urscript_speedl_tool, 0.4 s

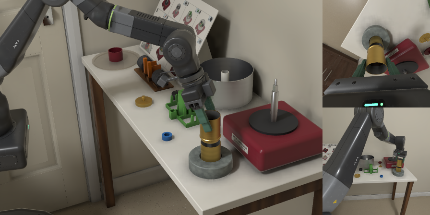R 98 753 1245, 35 93 -11, 31 0 95, 56. Base. Camera 1683, -2 49 87, 100 5 0

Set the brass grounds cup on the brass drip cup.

speedl(in_tool([0.001, 0.004, 0.008, 0.00, 0.00, 0.00]), a=5)
rq_move(142)
set_base([0.000, 0.000, 0.000])
